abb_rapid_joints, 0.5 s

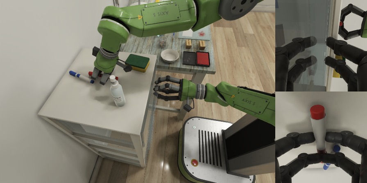R joints -23 21 35 34 144 81 99, 673 0 236, 42 -4 -91, 11 99 0, 11, tips 18 -14 130, 18 12 130, -18 6 129, -18 -6 129. L joints -61 -27 50 29 54 76 109, 448 -11 188, 100 0 -9, 9 0 100, 12, tips 18 14 144, 18 -15 146, -18 -15 146, -18 14 144. Torso joints 796. Camera 423 334 656, 18 -55 -82, -97 -22 -7
T_ROB_R: MoveAbsJ [-23.3,21.3,35.2,34.2,143.8,81.4,98.6], vmax, fine, tool0;
T_ROB_R: g_MoveTo 10.7;
T_ROB_R: Set_thumb [18.4,-14.3,130.3];
T_ROB_R: Set_index [18.4,12.3,130.3];
T_ROB_R: Set_middle [-18.4,5.8,129.5];
T_ROB_R: Set_ring [-18.4,-5.9,129.4];
T_ROB_L: MoveAbsJ [-61.2,-27.4,49.9,29.5,53.9,76.2,108.8], vmax, fine, tool0;
T_ROB_L: g_MoveTo 12.5;
T_ROB_L: Set_thumb [18.4,13.7,144.4];
T_ROB_L: Set_index [18.4,-14.8,145.6];
T_ROB_L: Set_middle [-18.4,-14.9,145.6];
T_ROB_L: Set_ring [-18.4,13.6,144.4];
Set_torso [796.2];

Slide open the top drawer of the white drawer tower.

T_ROB_R: MoveAbsJ [-25.5,-4.0,54.8,51.8,137.5,97.2,91.7], vmax, fine, tool0;
T_ROB_R: g_MoveTo 0.0;
T_ROB_R: Set_thumb [18.4,-2.4,123.5];
T_ROB_R: Set_index [18.4,-5.6,119.5];
T_ROB_R: Set_middle [-18.4,-9.3,119.2];
T_ROB_R: Set_ring [-18.4,9.1,119.1];
T_ROB_L: MoveAbsJ [-83.4,-34.3,53.5,32.2,60.5,97.5,98.7], vmax, fine, tool0;
T_ROB_L: g_MoveTo 0.0;
T_ROB_L: Set_thumb [18.4,-3.8,136.4];
T_ROB_L: Set_index [18.4,13.5,130.5];
T_ROB_L: Set_middle [-18.4,13.6,130.5];
T_ROB_L: Set_ring [-18.4,-12.7,131.5];
